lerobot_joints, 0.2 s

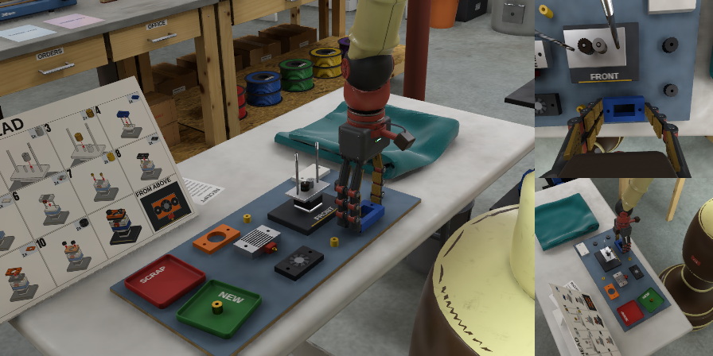R joints 38 27 40 90 1 22 -32, 446 -319 38, 1 0 -100, -11 -99 0, 77. Torso joints 248. Camera 4 551 631, 53 -70 -47, -81 -58 -6
{"j1.pos": 37.8, "j2.pos": 27.2, "j3.pos": 40.2, "j4.pos": 90.5, "j5.pos": 1.2, "j6.pos": 21.7, "j7.pos": -32.5, "grip.pos": 58, "t1.pos": 248.1}

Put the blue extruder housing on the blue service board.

{"j1.pos": 37.8, "j2.pos": 27.9, "j3.pos": 40.4, "j4.pos": 90.1, "j5.pos": 1.2, "j6.pos": 21.1, "j7.pos": -32.5, "grip.pos": 54, "t1.pos": 248.0}
